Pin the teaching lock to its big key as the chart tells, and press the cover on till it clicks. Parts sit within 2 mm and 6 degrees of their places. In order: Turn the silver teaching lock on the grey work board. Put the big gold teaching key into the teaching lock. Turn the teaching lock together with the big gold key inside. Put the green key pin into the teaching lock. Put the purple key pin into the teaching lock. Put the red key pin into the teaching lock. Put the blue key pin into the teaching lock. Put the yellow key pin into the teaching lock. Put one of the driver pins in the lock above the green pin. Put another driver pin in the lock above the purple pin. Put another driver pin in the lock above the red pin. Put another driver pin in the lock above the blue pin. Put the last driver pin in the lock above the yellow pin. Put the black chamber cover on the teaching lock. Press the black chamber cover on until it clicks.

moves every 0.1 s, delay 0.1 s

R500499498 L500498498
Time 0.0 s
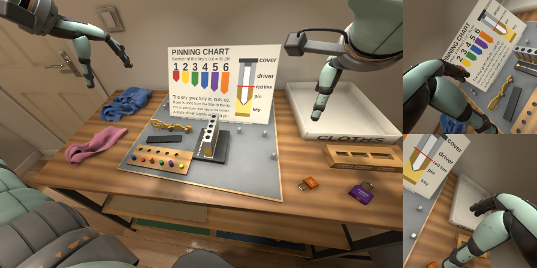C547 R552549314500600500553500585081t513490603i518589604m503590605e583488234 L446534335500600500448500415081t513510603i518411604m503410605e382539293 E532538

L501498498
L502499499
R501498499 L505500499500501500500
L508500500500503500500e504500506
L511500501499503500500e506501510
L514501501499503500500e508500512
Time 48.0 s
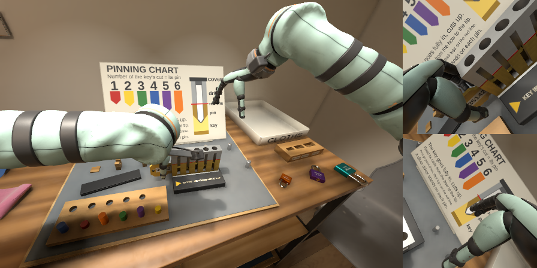C534 R522542347498600495440502580081t513490603i518589604m503590605e595527295 L482578323500600500523500403040t512487605i518435605m503434605e417530271 E484517

L500484499
L500475499
L500465498
L500458498
L509461501501500500500
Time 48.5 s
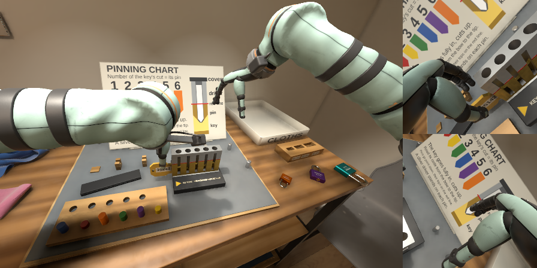C534 R522542347498600495440502580081t513490603i518589604m503590605e595527295 L482566323500600500523500403040t513487605i518435605m503434605e419522268 E484517

L523474505
L536486508501501500500
L545494510502501500500e544504513
L540502508
L525510504502500500500
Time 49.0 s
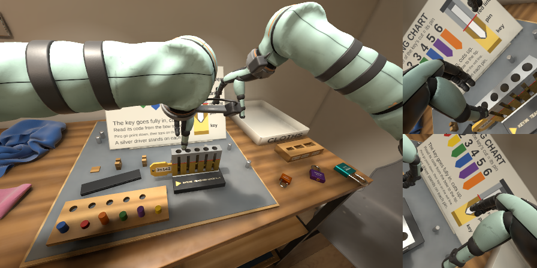C534 R522542347498600495440502580081t513490603i518589604m503590605e595527295 L499556328500600501522501403040t513487605i518435605m503434605e438519272 E484517

L511510501
L502505499
hold
hold
hold
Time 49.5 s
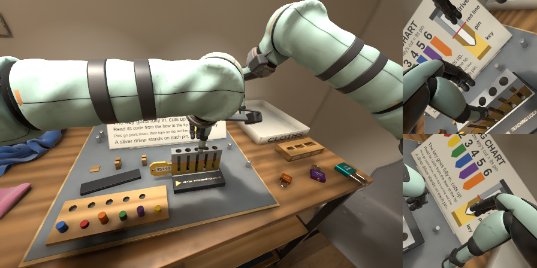C534 R522542347498600495440502580081t513490603i518589604m503590605e595526295 L504559329500600503522503403040t513487605i518435605m503434605e440520273 E484517

L500502499
L499507499
L499513498
L499517498500499500500
L499515499
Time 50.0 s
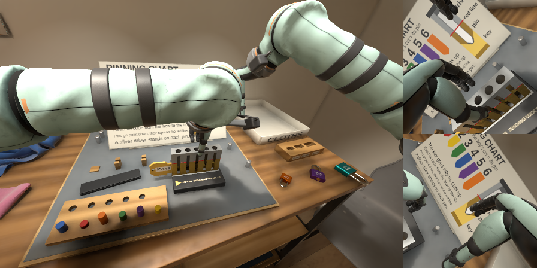C534 R522542347498600495440502580081t513490603i518589604m503590605e595526295 L504564329500600503522503403040t513487605i518435605m503434605e440523274 E484517

L499509499
L499503498
hold
hold
hold
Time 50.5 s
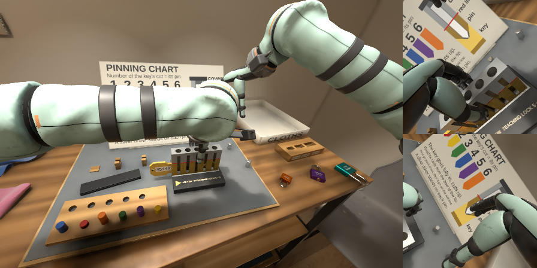C534 R522542347498600495440502580081t513490603i518589604m503590605e595526295 L503568329500600503523503403040t513487605i518435605m503434605e440525274 E484517

hold
Lt500493500i500505500m500505500
hold
Lt500493500i500505500m500505500
Lt500494500i500505500m500505500
Lt500495500i500505500m500505500
Lt500500499i500505500m500505500
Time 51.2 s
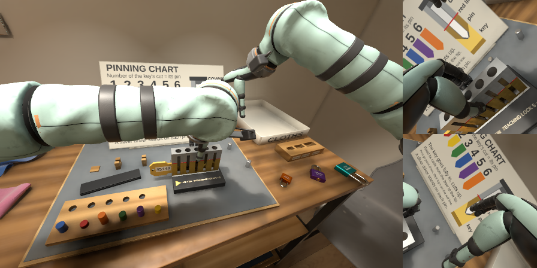C534 R522542347498600495440502580081t513490603i518589604m503590605e595526295 L503568329500600503523503403023t513478605i518443605m503442605e440525274 E484517

Li500505500m500505500
Li500501500m500505500
Lt501493499i500504499m500501500
Lt502478494i499513496m500505498
Lt504466486i499521491m501509495
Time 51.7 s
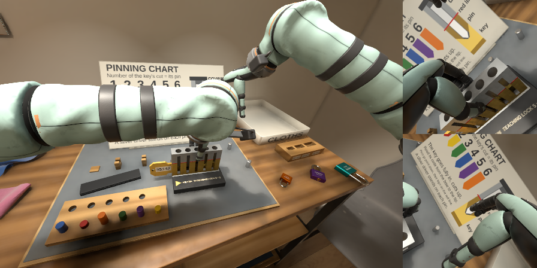C534 R522542347498600495440502580081t513490603i518589604m503590605e595526295 L503568329500600503523503403018t512477604i518446605m503445605e440524274 E484517

Lt505467485i499522490m501511495
Li498523490m500512495
Lt505468483i498525489m500512495
hold
hold
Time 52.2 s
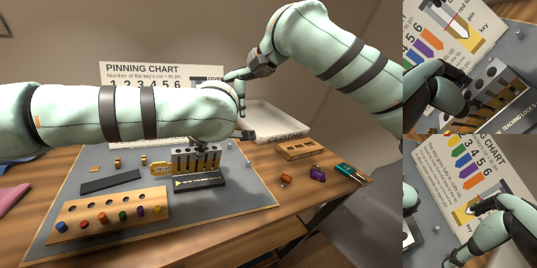C534 R522542347498600495440502580081t513490603i518589604m503590605e595526295 L503568329500600503523503403014t512473603i519447605m503446605e440525274 E484517

hold
L500496499
L500494499
L500490499
L501486498
L501482498
L501479498
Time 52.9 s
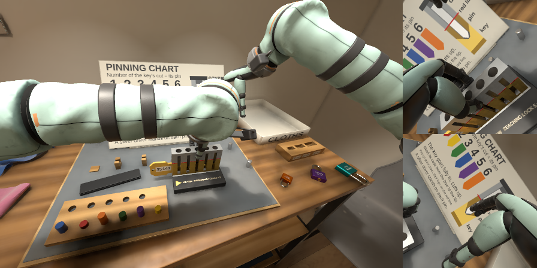C535 R522542346498600495440503580081t513490603i518589604m503590605e595526294 L504567328499600503523503403014t512474604i519447606m504446605e440523273 E484517

L500478497
L500479496
hold
L498474497499500500500
L498476497499500500500
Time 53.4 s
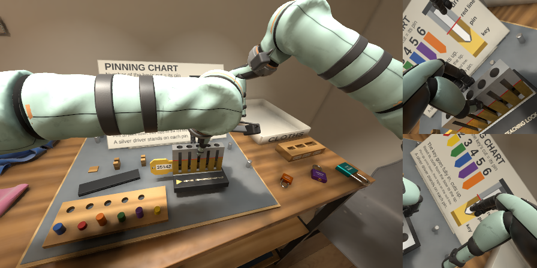C535 R522542346498600495440502580081t513490603i518589604m503590605e595526293 L504564328499600503523503403014t512474604i520448606m504447605e440521272 E484517

hold
hold
L499488497500503499500
L499487497500506500500
L498487497499510500500
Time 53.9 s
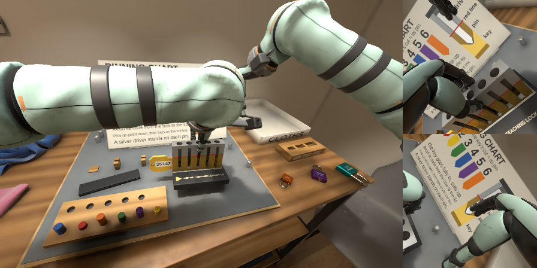C535 R522542346498600495440502580081t513490603i518589604m503590605e595526293 L504562328499600503520503402015t512474604i520448606m504446605e439521272 E484517

L498487497499513499500
L499488497499515499500
L499488497500516500500
L499488497500516500500
L499488497499515500500
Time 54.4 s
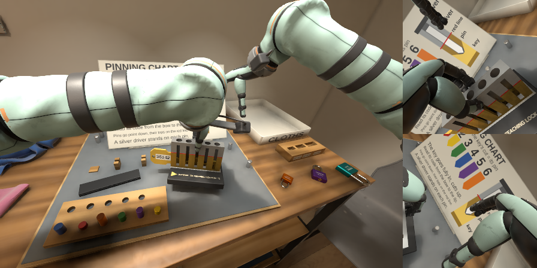C535 R522542346498600495440503580081t513490603i518589604m503590605e595526293 L504562328499600503493503400015t512474604i520448606m504446605e432527273 E484517

L498488497499515500500
L499488496499515499500
L499488496499515499500
L499487497500515500500
L499487497500515500500
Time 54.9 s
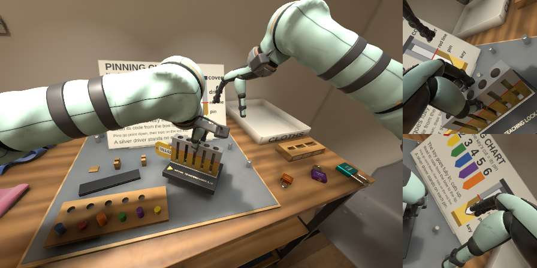C535 R522542346498600495440503580081t513490603i518589604m503590605e595526293 L503562328501600503464503407015t512474604i520448606m504446605e427534274 E484517

L499487497499515500500
L499488497499515500500
L499487496499515500500
L499487496499516500500
L500487497500516500500
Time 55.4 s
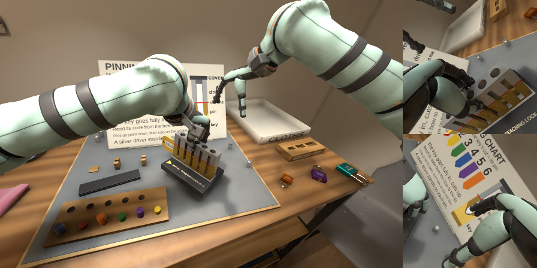C535 R522542346498600495440503580081t513490603i518589604m503590605e595526293 L503563329501600502438503421015t512474604i520448606m504446605e425540274 E484517

L500487497500515500500
L499487497499515500500
L499487496499515500500
L499487496500514500500
L499488496500510501500
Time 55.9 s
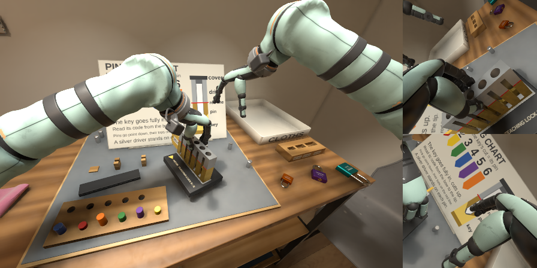C535 R522542346498600495440503580081t513490603i518589604m503590605e595526293 L503563329503600502418503443014t512474604i520448606m504446605e426545275 E484517

L499490496500506501500
L499491496
L499492496
L497492495
L496491495
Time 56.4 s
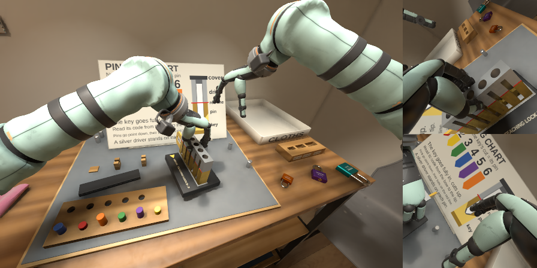C535 R522542346498600495440503580081t513490603i518589604m503590605e595526293 L503565329503600502414503450015t512474604i520448606m504446605e426547275 E484517

L495490495
L495491495
L496492495
L497493496t505466482i497524488
L498494497
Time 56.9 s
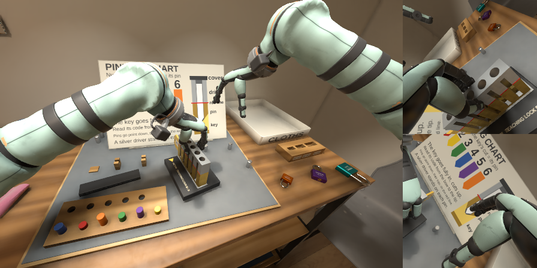C535 R522542346498600495440503580081t513490603i518589604m503590605e595526293 L501567329503600502414504450015t512475604i520448606m504447605e424549274 E484517

L499495497
L500495498
L500495499
hold
L499495498
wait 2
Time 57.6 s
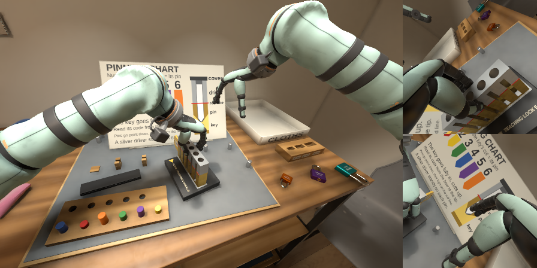C535 R522542347498600495440503580081t513490603i518589604m503590605e595526294 L500567329504600502414504450015t512475604i517448605m503448604e424549275 E484517

L499487498500500500500
hold
hold
hold
L499486496500500500500
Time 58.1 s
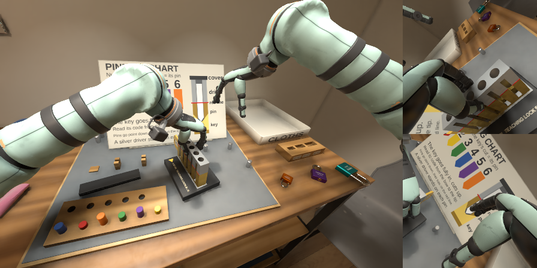C535 R522542346498600495440503580081t513490603i518589604m503590605e595526293 L500567329505600502413505450015t512476604i517448605m503447604e424549275 E484517

hold
hold
hold
L499486496500500500500
hold
hold
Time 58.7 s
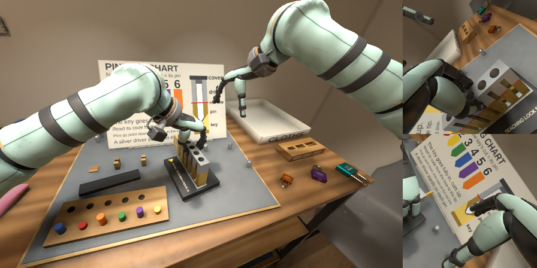C535 R522542346498600495440503580081t513490603i518589604m503590605e595526293 L501566328506600502413507450015t512475604i517448605m503447605e423550274 E484517

hold
hold
Rt500505501i500495501m500495500 L499500497500500502500t503479493i500514495m500506498
Rt500510501i500490501m500489500 L499506497500499504500t500498500i500501500m500501500
Rt500511501i500488501m500488500 L500506498499499504500t500500499i500498500m500498500
Rt500512500i500488500m500488500 L501506500t501501500i500498500m500498500
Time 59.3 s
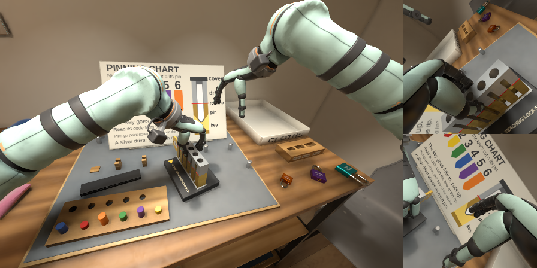C534 R522542347498600496440502580072t513497605i518581606m503582605e596527295 L500568329504600503414505450018t511478605i517447605m503447605e424550276 E484517

Rt500512500i500489500m500488500 L500505500498500502500t502501500i500498500m500497500
Rt500511500i500489500m500488500 L499504500t502501500i500497500m500497500
Rt500512500i500489500m500488500 Lt502505500i500492500m500492500
Rt500503500i500499500m500499500 Lt502506500i500491500m500492501
Rt501514498i500492499m500496499 Lt501506500i501493500
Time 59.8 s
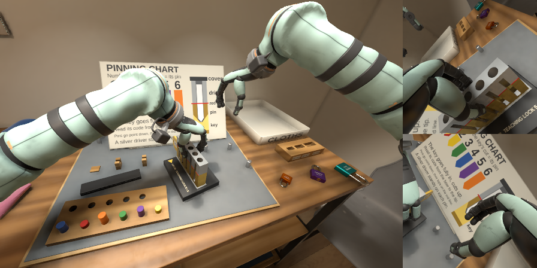C534 R522542347498600495440503580037t513514605i518564606m504564605e595527295 L500569329502600501414503450030t512483604i517441605m503441605e425550276 E484517

Rt500502500i500496500m500496500 Lt500502500
Rt500503500i500496500 Lt500499500m500499500
Rt500510498i500492498m500496499
Rt499500500i500500499m500499500 L499498498
Ri500502500
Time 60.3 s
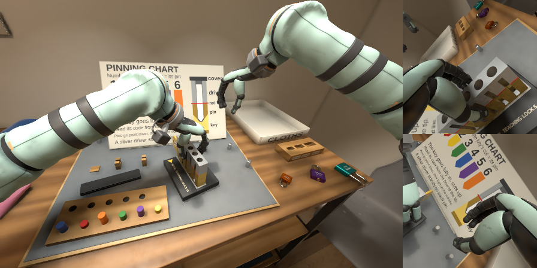C534 R522542347498600495440502580021t513524604i518556604m504559605e595526295 L500569329502600501414502450036t513485605i518436605m503436606e424550276 E484517

Rt500495501i500504501
hold
hold
hold
R497498496 L499494499
R493501492 L499486498
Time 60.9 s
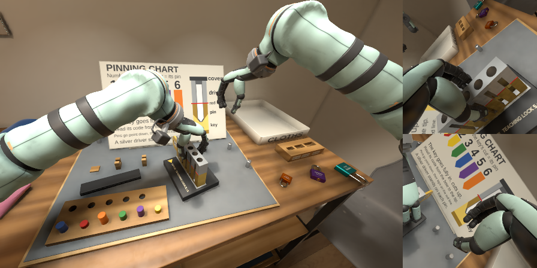C534 R521542346498600495440502580028t513519604i518560605m504560605e595526294 L500569329502600501414502450036t513485605i518436605m503436606e425550276 E484517

R488504488500499500500 L498478498501499500500
R483507483501498500500 L494472497500498500500
R478509478501498500500 L483472495500494500500
R476511476500498499500 L467477492501489500500
R473512474500498499500 L454482490500485501500
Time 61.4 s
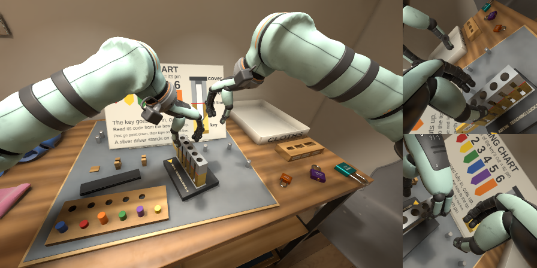C534 R512548337499600496437502578028t513519604i518560605m504560605e593527296 L492556328502600502419503441036t513485605i518436605m503436606e418542273 E484517

R472513474501498500500 L448485490500482501500
R474513474501498500500 L447486489500482500500
R474513474500498500500 L447486489500482500500
R474513474500497500500 L453487490500483501500
R474513474 L465490492499488501500
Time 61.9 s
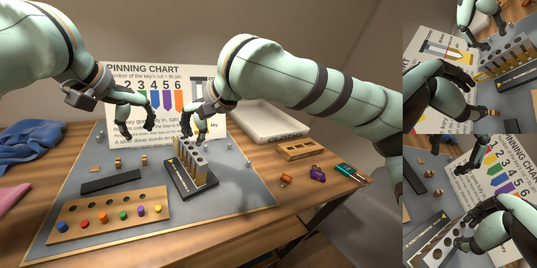C534 R497556324500600497434502575028t513519604i518560605m504560605e586527300 L465549323501600504443503418036t513485605i518436605m503436606e398536260 E484517

R474513474501498500500 L479494495499493501500
R475513474501498500500 L491497498
R475513474500498500500 L498498499500499500500
R475513475500497501500
R474513474
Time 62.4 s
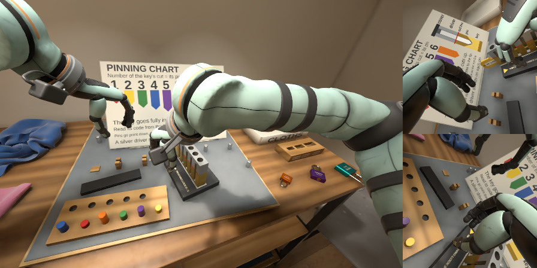C534 R483565310500600499431501573028t513519604i518560605m504560605e573527304 L459548322500600503449503414036t513485605i518436605m503436606e395534257 E484517

R474513474501498500500
R476513475501498500500
R477512477500498500500
R480511480500498500500
R484510483501498500500
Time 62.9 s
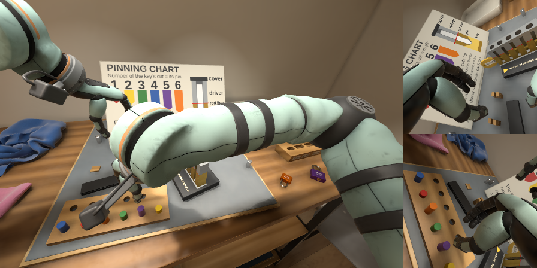C534 R469573297500600499429501570028t513519604i518560605m504560605e557528305 L459548322500600503449502414036t513485605i518436605m503436606e395534257 E484517

R489509487
R494509492
R498508496
hold
hold
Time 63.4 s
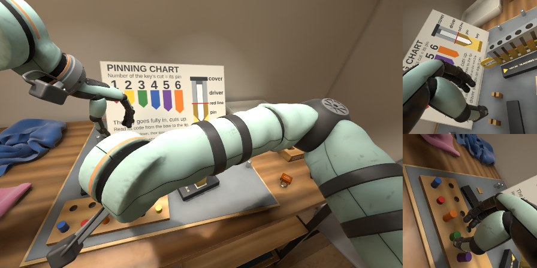C534 R465577293500600500428500569028t513519604i518560605m504560605e551529306 L459548322500600503449502414036t513485605i518436605m503436606e395534257 E484517

hold
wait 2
R502499500
R503500501
hold
hold
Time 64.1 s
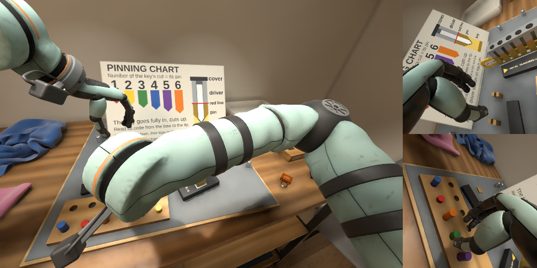C534 R466578294500600500428500569028t513519604i518560605m504560605e552530306 L459548322500600503449503414036t513485605i518436605m503436606e395534257 E484517

hold
R501503499
R501509499
R500511499500499501500
R500510499
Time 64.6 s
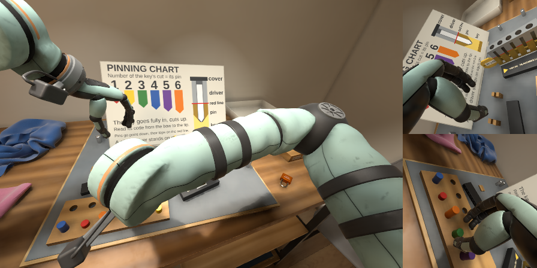C534 R466581294500600500428500569028t513519604i518560605m504560605e552533306 L459548322500600503449503414036t513485605i518436605m503436606e395534257 E484517

R501506499
hold
hold
hold
R501498500t501509500i500491500m500489500
hold
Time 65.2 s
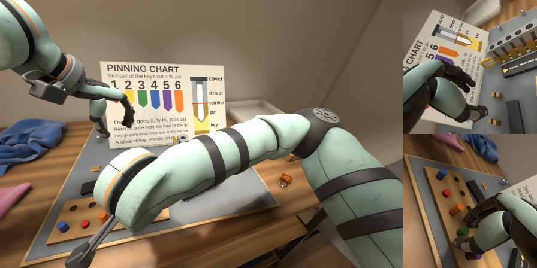C534 R466583294500600500427500569027t513520604i518559605m504559605e552534307 L459548322500600503449503414036t513485605i518436605m503436606e395534257 E484517

Ri500491500m500491500
Rm500496500
hold
Rt499502500i500497500
Rt499504499i500496499
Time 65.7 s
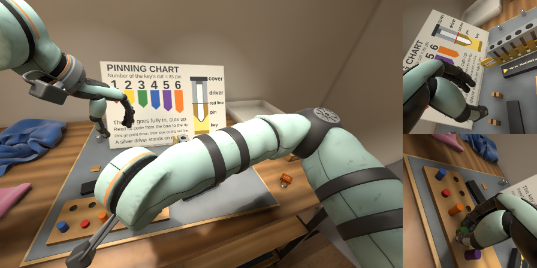C534 R466583294500600500427500569010t514527605i518550606m503549606e552534307 L459548322500600503449503414036t513485605i518436605m503436606e395534257 E484517

Rt499505499m500498499
Rt500506499i500496498
Rt500507499m500497498
Ri499497498
hold
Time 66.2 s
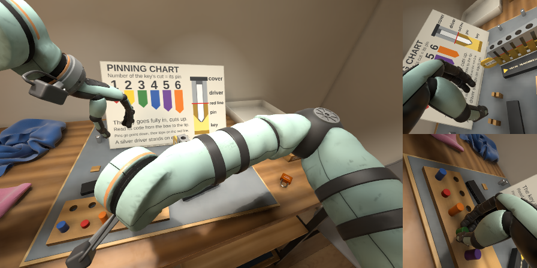C534 R466583294500600500427500569008t513528605i518548605m503548605e552534307 L459548322500600503449502414036t513485605i518436605m503436606e395534257 E484517

R500497499
R500490499
R502483501
R506479508
R511478516
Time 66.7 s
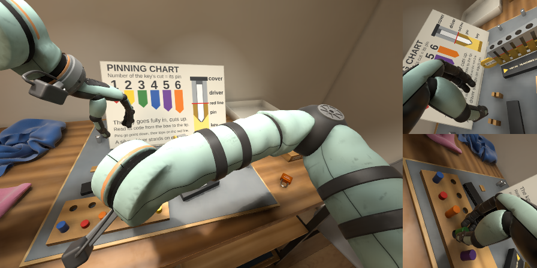C534 R467579295500600500427500569008t513528605i517549604m503548605e554531306 L459548322500600503449503414036t513485605i518436605m503436606e395534257 E484517

R518478527
R523478536
R525478539
R525478539
R524478539
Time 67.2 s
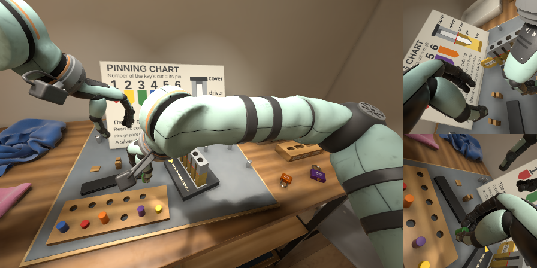C534 R477567313499600500427500569008t513528605i517549604m503548605e570530305 L459548322500600503449503414036t513485605i518436605m503436606e395534257 E484517

R524478539500501499500
R524478539
R523479537
R519485530
R514491521
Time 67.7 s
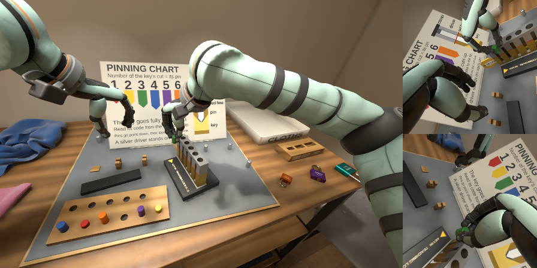C534 R490556335500600499428501569008t513528605i517549604m503548605e578530303 L459548322500600503449503414036t513485605i518436605m503436606e395534257 E484517

R508499511
R502505502
R500504499
hold
hold
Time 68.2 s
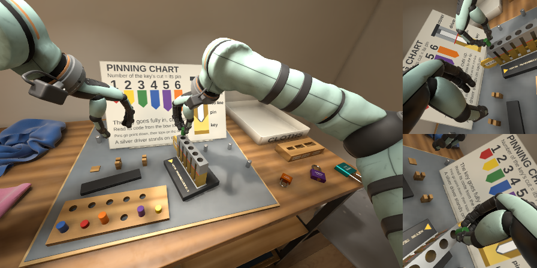C534 R493557339500600500428501569008t513528605i517549604m503548605e579531303 L459548322500600503449502414036t513485605i518436605m503436606e395534257 E484517

hold
hold
hold
R499499498
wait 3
R500499499500500498500
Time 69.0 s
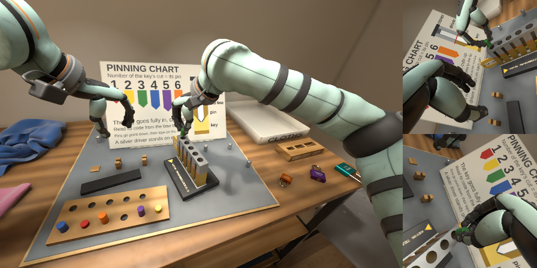C534 R493557339500600500428500569008t513528605i517549604m503548605e579531303 L459548322500600503449502414036t513485605i518436605m503436606e395534257 E484517

R499500499499500495500
R498501498499500494500
R499501498500500495500
R500504499
R500507499
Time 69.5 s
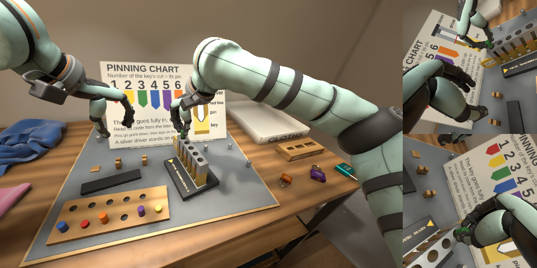C534 R492559339509600499428507569008t513528605i517549604m503548605e576530304 L459548322500600503449502414036t513485605i518436605m503436606e395534257 E484517

R501506499
R501503499
R500501498
hold
hold
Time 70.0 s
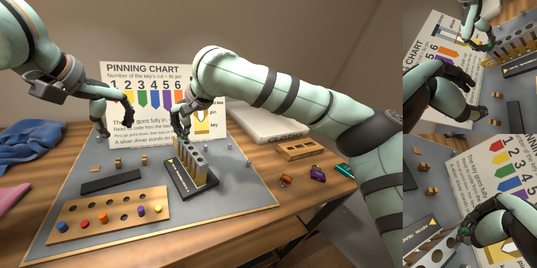C534 R492561339508600499428507569008t513528605i517549604m503548605e576531304 L459548322500600503449502414036t513485605i518436605m503436606e395534257 E484517

hold
Rt499491500i500507500m500506500
Rt498486498i499509499m500509499
Rt499486498i499509499m500510499
Rt500497499i500502500m500501500
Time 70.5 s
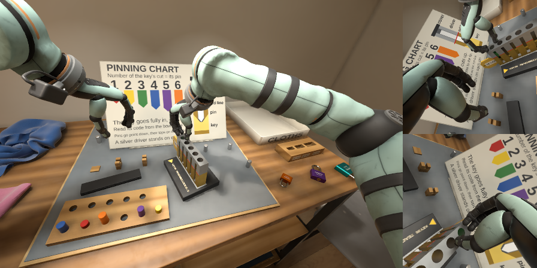C534 R492561339508600499428507569026t511517604i517556604m503556604e576531304 L459548322500600503449502414036t513485605i518436605m503436606e395534257 E484517

Rt500506500i501497501m500496501
Rt500509501i501495502
Rm500497501
Rm500498500
hold
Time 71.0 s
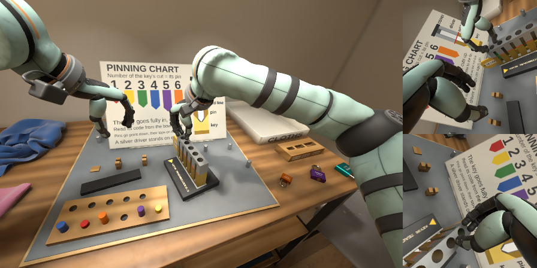C534 R492561339508600499428507569015t511525605i518552606m503551605e576531304 L459548322500600503449502414036t513485605i518436605m503436606e395534257 E484517

Rt500501500
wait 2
R500490499t501496500i500505500m500507500
R500483498t501494500i500507500m500508500
R497486489500499500500m500507500
R493494480500498501500
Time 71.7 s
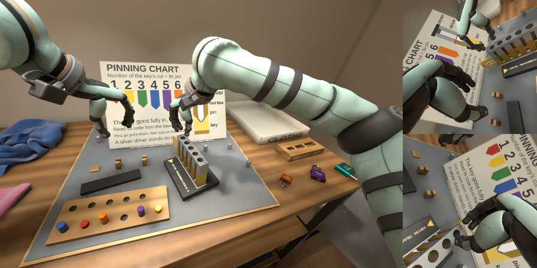C534 R492557337508600499428507569026t512520605i518558606m503558605e575529304 L459548322500600503449502414036t513485605i518436605m503436606e395534257 E484517

R487505469500497502500
R484514459500496502500
R483518455500495502500
R482519455500495503500
R482519455499495503500
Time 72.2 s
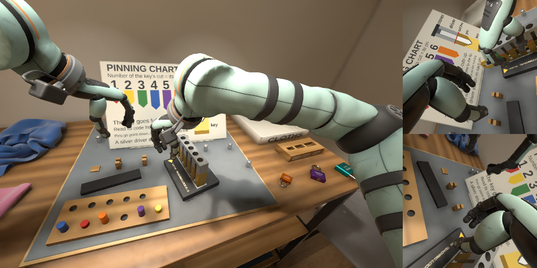C534 R483565316504600500422503563028t512519605i518559606m503560605e573530304 L459548322500600503449502414036t513485605i518436605m503436606e395534257 E484517

R482518456499495502500
R484516459499496502500
R487514465500497502500
R492513479500498502500
R497512491
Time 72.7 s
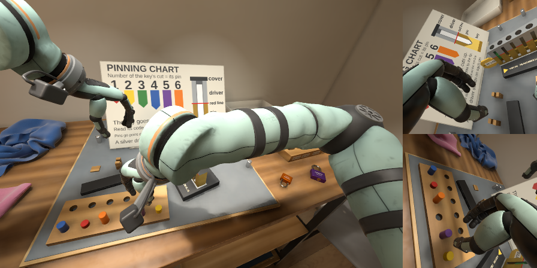C534 R475574297501600500418500558028t512519605i518559606m503560605e565532306 L459548322500600503449503414036t513485605i518436605m503436606e395534257 E484517

R500507496
hold
R500499499
hold
R501500499
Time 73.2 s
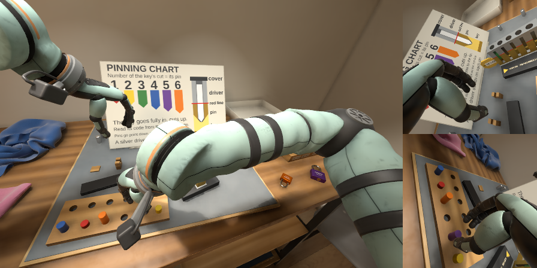C534 R474577296500600500418500558028t512519605i518559606m503560605e564533307 L459548322500600503449503414036t513485605i518436605m503436606e395534257 E484517

R501504500
R501509500
R501511500
R501510499
R501505499
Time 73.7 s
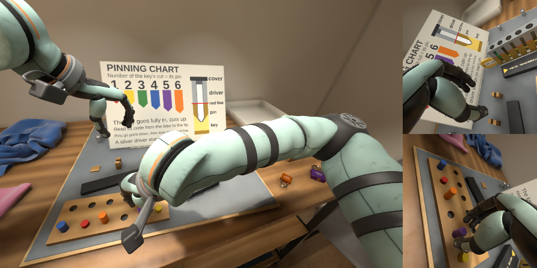C534 R475582296500600500418500558028t512519605i518559606m503560605e565536307 L459548322500600503449502414036t513485605i518436605m503436606e395534257 E484517

hold
hold
Rt501507500i500494500m500494500
Rt501509500i500490500m500489501
Rm500490500
hold
